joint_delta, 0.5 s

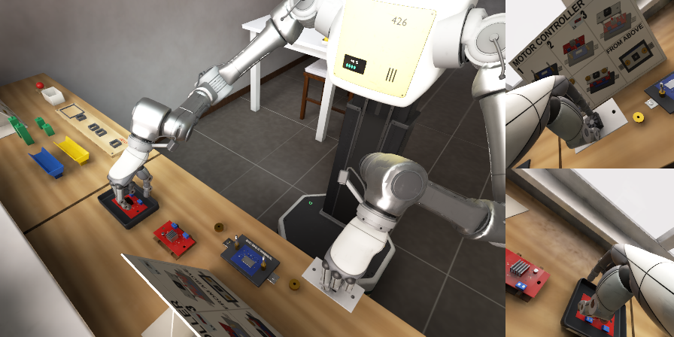R joints 32 39 -28 94 28 -73 37, 724 -317 82, 0 0 -100, 100 -3 0, 25, tips 14 22 134, 17 79 136, 7 47 80, -11 43 71. L joints 29 37 -36 123 20 -94 54, 603 203 129, 0 0 -100, -100 0 0, 14, tips 15 -29 134, 16 -69 136, 7 -49 67, -11 -47 61. Torso joints 756. Base. Camera 924 274 690, -55 -49 -68, -66 75 0

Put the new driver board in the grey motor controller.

R533397435508408442572501t499499500i500500500m500500501r500500500 L500500500501500500500486t496479494i503521493m500500501r500500500 B500500500
